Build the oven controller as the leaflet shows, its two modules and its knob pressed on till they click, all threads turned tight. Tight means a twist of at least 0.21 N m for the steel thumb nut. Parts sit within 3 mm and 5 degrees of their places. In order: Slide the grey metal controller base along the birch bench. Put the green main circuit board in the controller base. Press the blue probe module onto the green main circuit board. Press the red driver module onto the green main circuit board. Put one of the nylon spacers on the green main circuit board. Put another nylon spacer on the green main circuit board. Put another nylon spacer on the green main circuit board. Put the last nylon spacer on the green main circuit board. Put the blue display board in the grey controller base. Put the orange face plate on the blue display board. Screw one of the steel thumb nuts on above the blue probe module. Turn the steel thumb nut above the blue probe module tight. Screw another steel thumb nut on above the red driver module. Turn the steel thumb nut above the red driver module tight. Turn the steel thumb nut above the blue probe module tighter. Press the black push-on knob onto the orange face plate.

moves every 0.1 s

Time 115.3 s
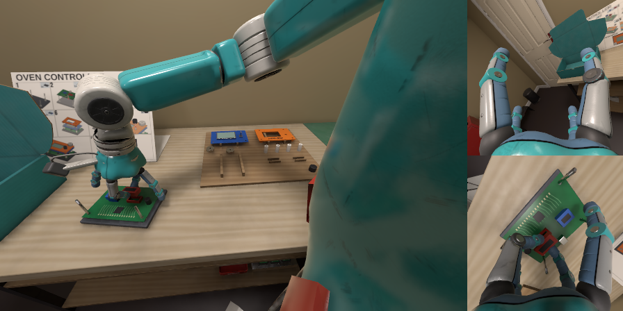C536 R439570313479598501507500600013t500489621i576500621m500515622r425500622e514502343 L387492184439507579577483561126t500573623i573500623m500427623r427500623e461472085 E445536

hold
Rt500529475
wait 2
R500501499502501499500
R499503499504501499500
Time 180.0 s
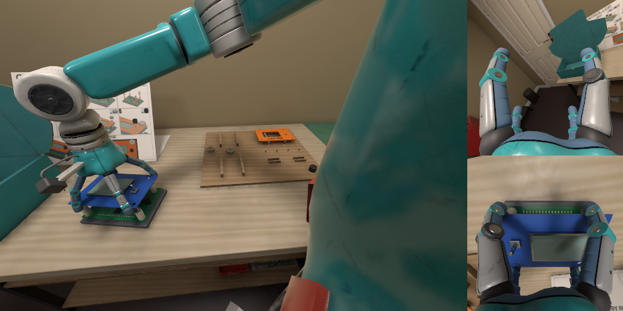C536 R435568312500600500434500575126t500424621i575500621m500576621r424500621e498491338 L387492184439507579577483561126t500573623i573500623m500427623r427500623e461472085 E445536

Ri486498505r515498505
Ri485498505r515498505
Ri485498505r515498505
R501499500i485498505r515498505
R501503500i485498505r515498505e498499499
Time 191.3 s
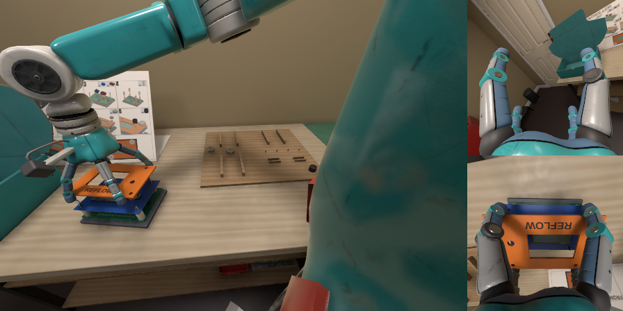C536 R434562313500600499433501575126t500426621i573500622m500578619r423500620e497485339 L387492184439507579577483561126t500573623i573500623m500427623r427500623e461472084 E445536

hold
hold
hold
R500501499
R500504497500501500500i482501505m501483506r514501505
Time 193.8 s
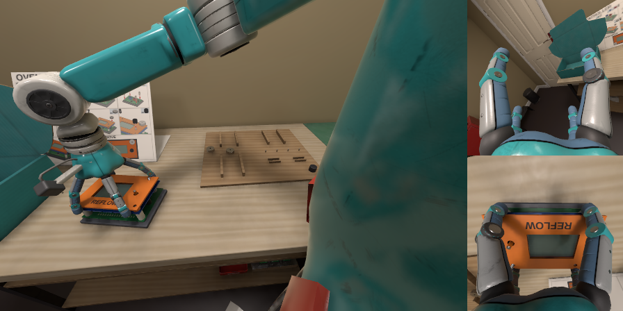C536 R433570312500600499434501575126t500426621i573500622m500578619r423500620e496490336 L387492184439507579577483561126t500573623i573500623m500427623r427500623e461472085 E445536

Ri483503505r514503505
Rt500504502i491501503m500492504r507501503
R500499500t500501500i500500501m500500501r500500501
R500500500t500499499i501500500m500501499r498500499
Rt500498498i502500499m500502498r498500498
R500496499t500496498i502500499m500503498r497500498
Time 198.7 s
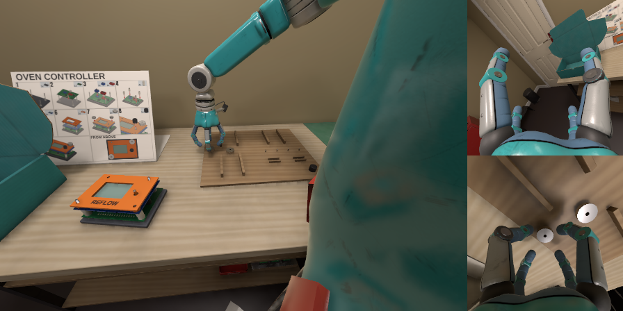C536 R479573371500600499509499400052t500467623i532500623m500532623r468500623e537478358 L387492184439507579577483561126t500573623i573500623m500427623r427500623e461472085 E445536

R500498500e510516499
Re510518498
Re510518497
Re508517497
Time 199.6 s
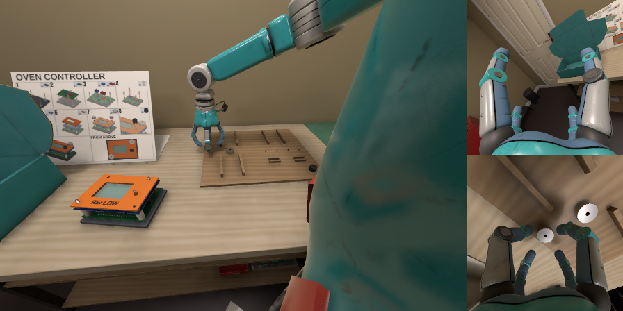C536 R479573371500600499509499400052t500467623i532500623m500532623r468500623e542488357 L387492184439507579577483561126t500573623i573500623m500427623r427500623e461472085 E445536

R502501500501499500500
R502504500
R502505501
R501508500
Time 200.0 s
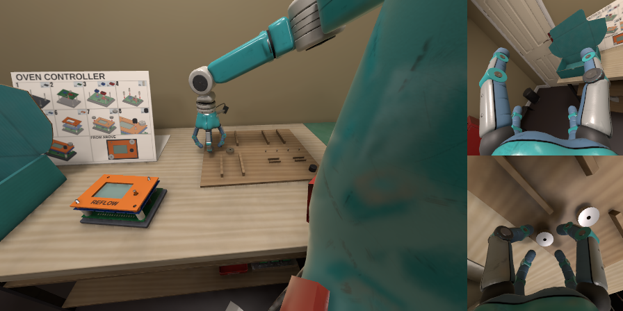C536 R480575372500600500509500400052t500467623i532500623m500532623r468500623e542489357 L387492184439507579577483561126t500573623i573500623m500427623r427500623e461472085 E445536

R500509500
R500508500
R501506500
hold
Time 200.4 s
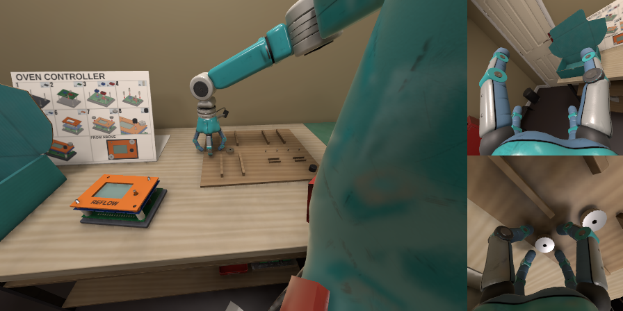C536 R480579371500600500510500400052t500467623i532500623m500532623r468500623e541491356 L387492184439507579577483561126t500573623i573500623m500427623r427500623e461472085 E445536

hold
hold
R500499500t500508500i491500500m500491500r509500500
Rt500512500i488500500m500487500r512500500
Rt500512500i487500500m500487500r513500500
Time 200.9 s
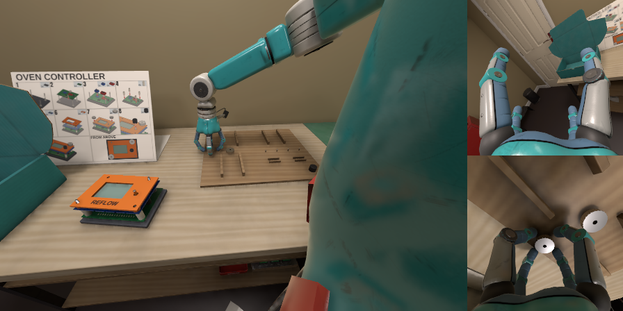C536 R480579372500600500509500400035t500476623i524500624m500524624r476500624e541491356 L387492184439507579577483561126t500573623i573500623m500427623r427500623e461472085 E445536

Rt500505500i496500499m500496499r504500499
Rt500505498i492500497m500492497r508500497
Rt500508496i488500494m500487494r513500494
Rt500505497i491500496m500490496r510500496
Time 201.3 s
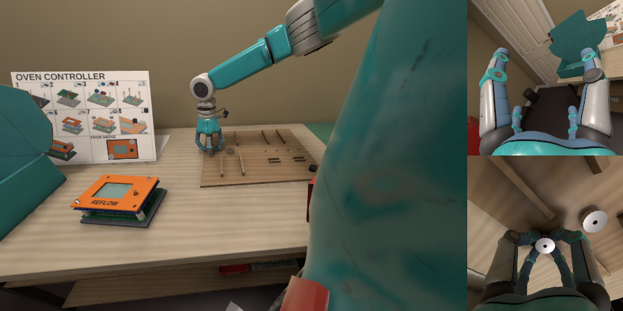C536 R480579372500600500509500400025t500481622i519500622m500519622r481500622e541491356 L387492184439507579577483561126t500573623i573500623m500427623r427500623e461472085 E445536

Rt500506498i491500496m500490496r510500496
Rt500506498i490500496m500489496r511500496
hold
Ri489500496m500489495r511500495
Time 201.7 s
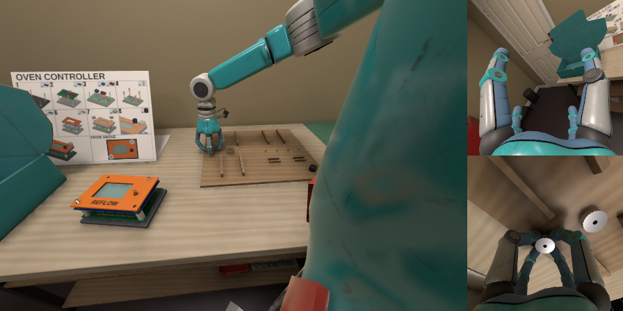C536 R480579372500600500509500400025t500481622i519500622m500519623r481500623e541491356 L387492184439507579577483561126t500573623i573500623m500427623r427500623e461472085 E445536

Rt500507497r512500495
R500494500m500488495
R500486500i488500495
R498476497501498500500m500488494r513500494
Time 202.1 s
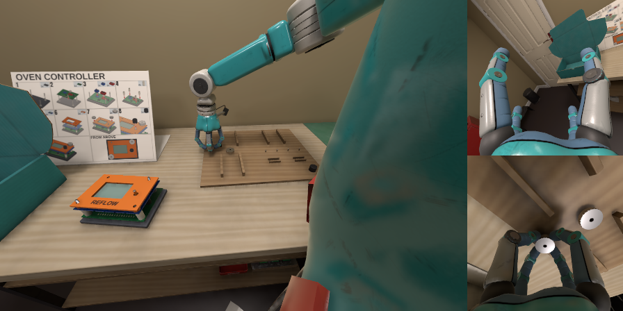C536 R479575371500600500510500400024t500481622i518500622m500519623r481500623e542490356 L387492184439507579577483561126t500573623i573500623m500427623r427500623e461472084 E445536

R494467492502493501500
R487464484506488505500t500508497m500487494
R478467473510483509500t500508496i487500494m500486494r514500493
R471473465513479511500t500509496i485500493m500485493r515500493
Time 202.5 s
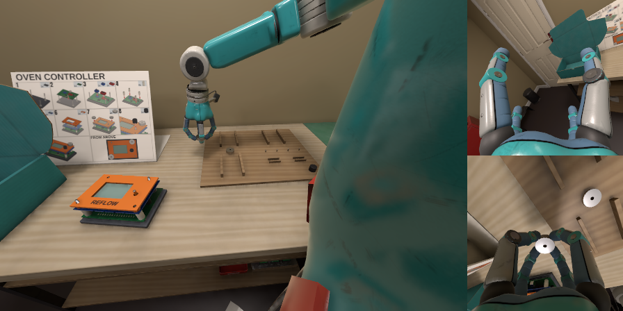C536 R472561363490599510529513405024t500481622i518500622m500519622r481500622e545483358 L387492184439507579577483561126t500573623i573500623m500427623r427500623e461472085 E445536

R468480461514476511500
R466485460512473509500
R465488460509472505500
R464490460507471501500
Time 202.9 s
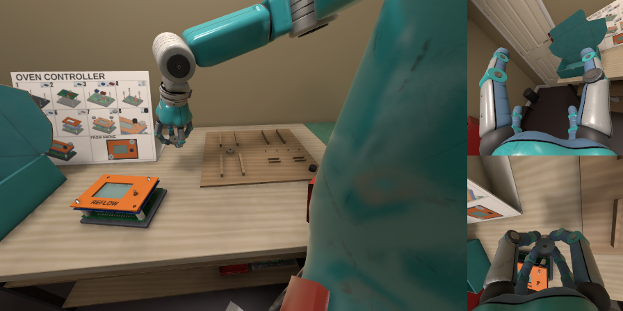C536 R456556346473595518561531428024t500481622i518500622m500518622r481500622e538483358 L387491184439507579577483561126t500573623i573500623m500427623r427500623e461472085 E445536

R464493460506470498500
R464494461506470497500
R465496461505470497500
R464497460503471495500
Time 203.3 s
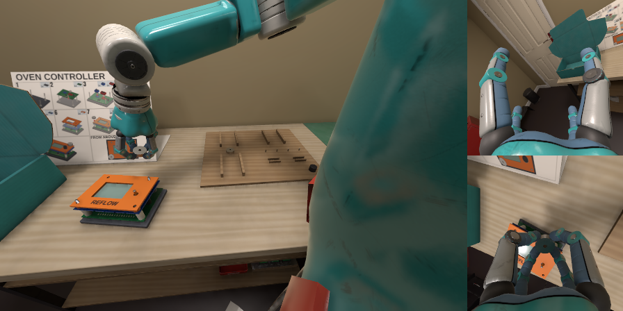C536 R440554329470595513588532464024t500481622i518500622m500518622r481500622e521484353 L387492184439507579577483561126t500573623i573500623m500427623r427500623e461472085 E445536

R464499461501472490500
R462501461499474485500
R462503461498476481500
R465505463497479483500
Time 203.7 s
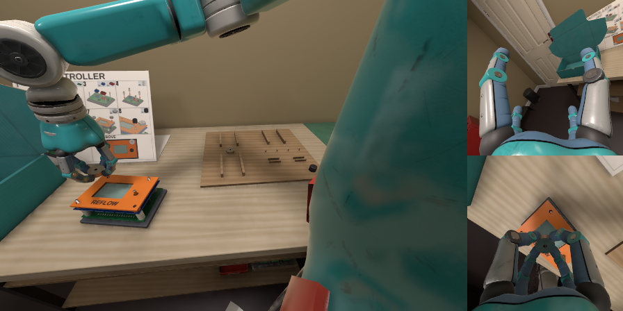C536 R425555312491600503600509500024t500481622i518500622m500518622r481500622e498484340 L387492184439507579577483561126t500573623i573500623m500427623r427500623e461472084 E445536

R470508468497484488500
R480511478499489493500
R490512488500494497500
R496509496
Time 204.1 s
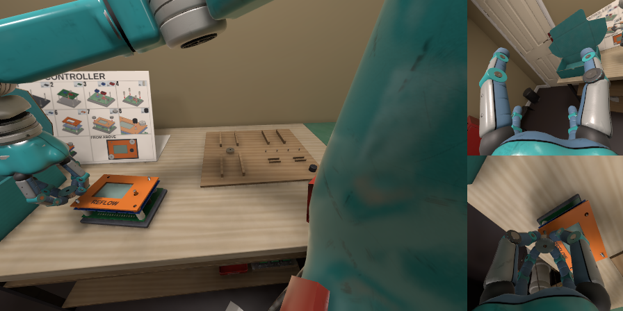C536 R417561303500600500599500514024t500481622i518500622m500518622r481500622e484487324 L387492184439507579577483561126t500573623i573500623m500427623r427500623e461472085 E445536

hold
hold
hold
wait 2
R500503501501499500500
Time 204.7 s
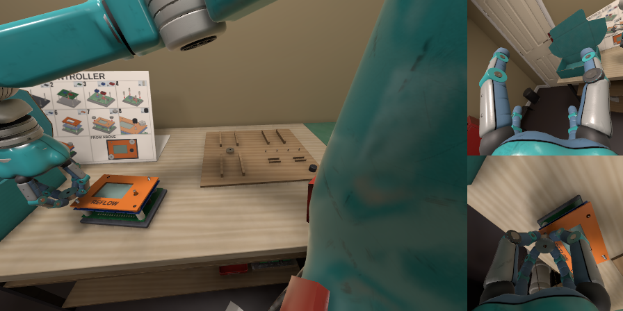C536 R417561303500600500599500514024t500481622i518500622m500518622r481500622e484488323 L387492184439507579577483561126t500573623i573500623m500427623r427500623e461472085 E445536

R500506502
R500506501
R500504500
R500503499
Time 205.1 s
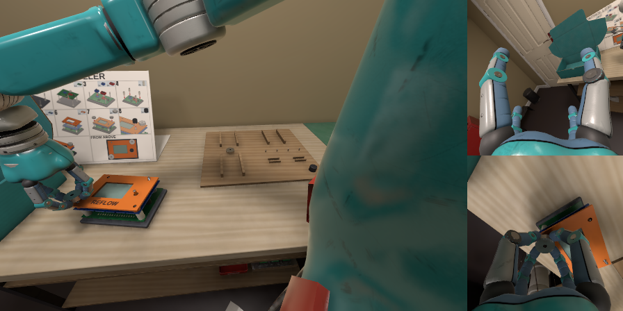C536 R417564304500600501599500515024t500481622i518500622m500518622r481500622e484489322 L387492184439507579577483561126t500573623i573500623m500427623r427500623e461472085 E445536

R500502500i486499493r515499493
R500501500
Ri486499493r515499493
Ri486499493r515499493
Ri486499493r515499493
Ri486499493r515499493
R501500500i486499493r515499493
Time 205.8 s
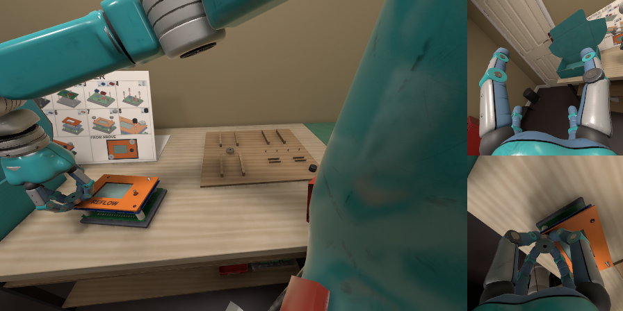C536 R417565304500600501599500515024t500481622i518500622m500518622r481500622e484490321 L387492184439507579577483561126t500573623i573500623m500427623r427500623e461472085 E445536

R501501500500502500500i486499493r515499493
R500501500501512500500i486499493r515499492
R500500500501524500500i486499493r515499492
R500500500500539500500i486499493r515499492e499500498
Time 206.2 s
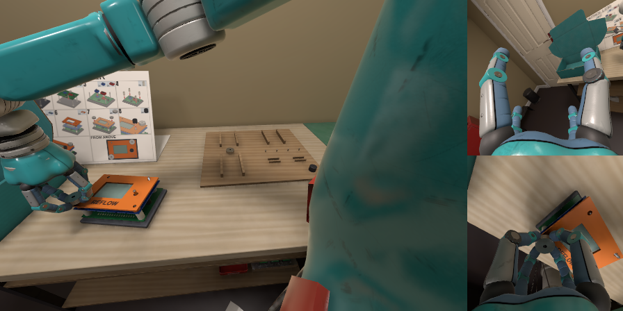C536 R417565304500600502600500490024t500482622i518500622m500518622r481500622e484490321 L387492184439507579577483561126t500573623i573500623m500427623r427500623e461472085 E445536

R500500500500551500500i486498493r515498493
R500500500501556500500i486498493r515498493
R500500500501556501500i486498493r515498493
R500500500501556501500i486498493r515498493
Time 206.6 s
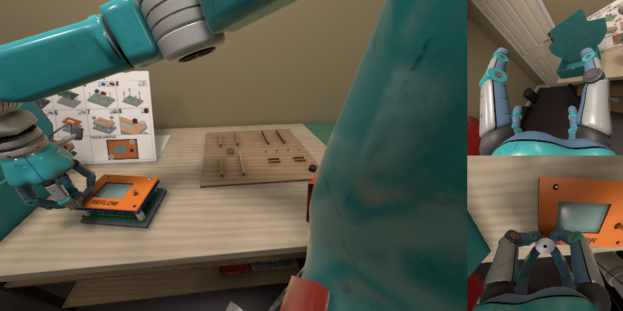C536 R417566304501600502561501421024t500482622i518500622m500519622r481500622e483491320 L387492184439507579577483561126t500573623i573500623m500427623r427500623e461472085 E445536

R500500501500556500500i486498493r515498493e499501497
R500500501500557500500i486498493r515498493
R500500501501557500500i486498493r515498493
R500500501501557500500i486498493r515498493
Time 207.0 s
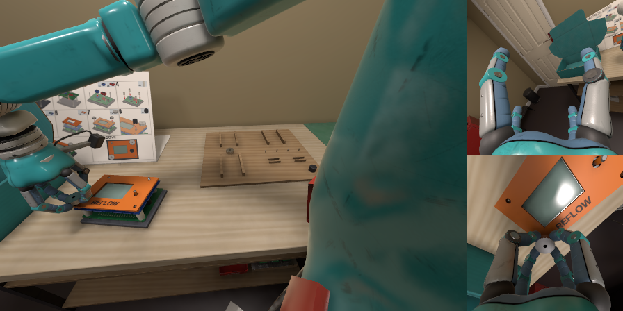C536 R417566304503600502481502402024t500482622i518500622m500518622r481500622e483492319 L387492184439507579577483561126t500573623i573500623m500427623r427500623e461472085 E445536

R500500501501556500500i486498493r515498493
R500500501501556501500i486498493r515498493e500502500
R500500501500556501500i485498493r514498493
R500500502500557500500i485498493r514498493
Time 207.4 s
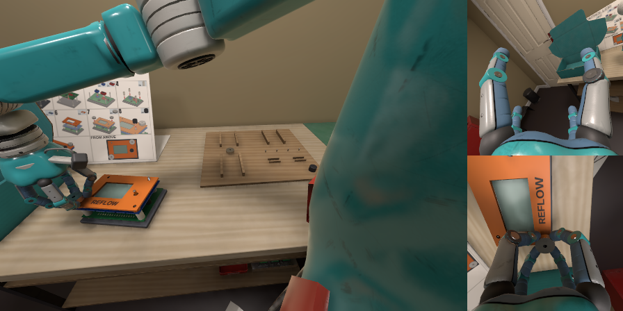C536 R417566304503600500415502448024t500481622i518500622m500518622r482500622e484493319 L387492184439507579577483561126t500573623i573500623m500427623r427500623e461472085 E445536

R500500502500557500500i485498493r514498493
R500500501501556500500i485498493r514498493
R500500501501556500500i485498493r514498493e502502500
R501500501501557500500i485498493r514498493
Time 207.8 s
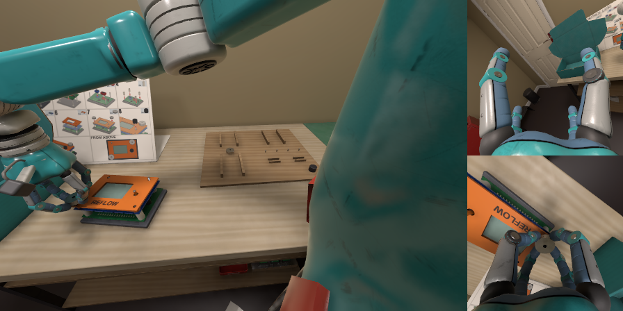C536 R417566304503600499404503528024t500481622i518500622m500518622r482500622e484495319 L387492184439507579577483561126t500573623i573500623m500427623r427500623e461472085 E445536

R501500501501557500500i485498493r514498494
R501500501501556501500i485498493r514498494
R501500501501556501500i485498493r514498493
R501500501500557500500i486498493r515498493e502504501
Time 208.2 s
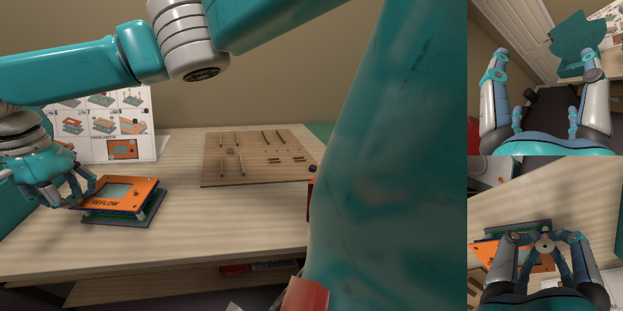C536 R417566304501600499457501590024t500481622i518500622m500518622r481500622e486498319 L387492184439507579577483561126t500573623i573500623m500427623r427500623e461472085 E445536

R501500501500557500500i485498493r515498493
R501500501500557500500i485498493r514498493
R501499501501556500500i486498493r515498493
R501500500501556500500i486498493r515498493e501504498
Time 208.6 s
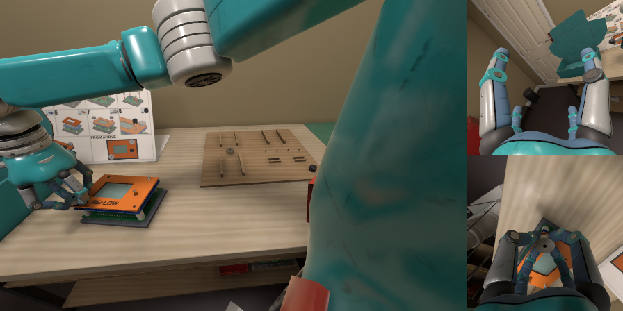C536 R417566304500600499538500592024t500481622i518500622m500518622r481500622e487500319 L387492184439507579577483561126t500573623i573500623m500427623r427500623e461472085 E445536

R500500500501556500500i486498493r514498493
R500499500500550501500i486498493r515498493
R500499500500542501500i486498494r515498493
R500499500500525500500i486498494r515498493
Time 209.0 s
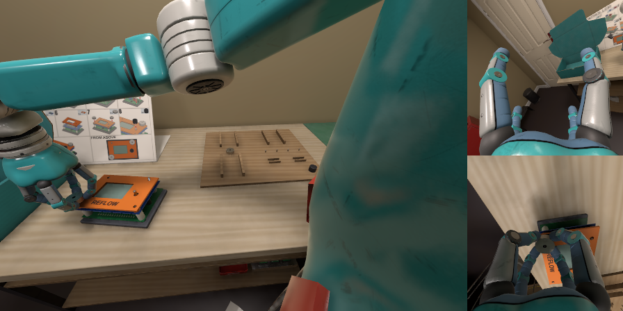C536 R417566304500600500588500548024t500481622i518500622m500518622r481500622e487502318 L387492184439507579577483561126t500573623i573500623m500427623r427500623e461472085 E445536

R500499500500509500500i486498494r515498493
R500499500500502500500i486498493r515498493
Ri486497493r515497493
R500500500500499500500t500507497i489498495m500489495r511498495
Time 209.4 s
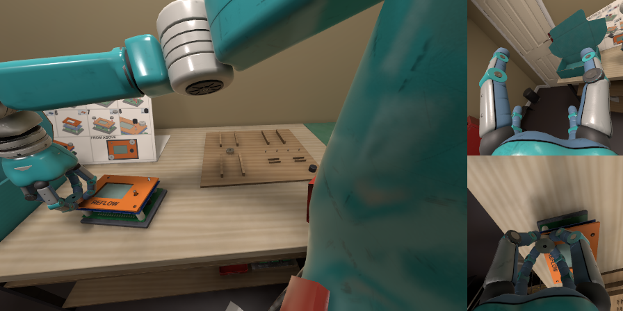C536 R417566304500600500589500545024t500481622i518500622m500518622r481500622e487502318 L387492184439507579577483561126t500573623i573500623m500427623r427500623e461472085 E445536

R500500500500496500500t500502499i496499499m500496499r504499499
R500499500500491500500t500499500i501500500m500501500r499500500
R500500500500479500500t500498500i502500500m500502500r498500500
R501500500500466500500t500497500i503500500m500503500r497500500
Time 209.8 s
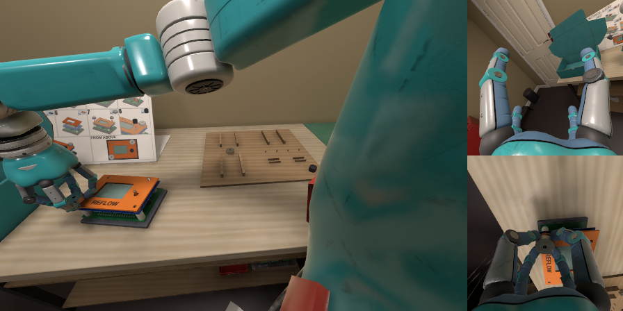C536 R417566304500600500581500558027t500480622i519500622m500520623r479500623e487502318 L387492184439507579577483561126t500573623i573500623m500427623r427500623e461472085 E445536

R501499500500454500500t500496500i504500500m500503500r497500500e498493504
R500498499500446500500i504500500m500504500r497500500
R500498499500442499500t500497500i503500500r497500500
R500499499499441499500i503500500m500503500
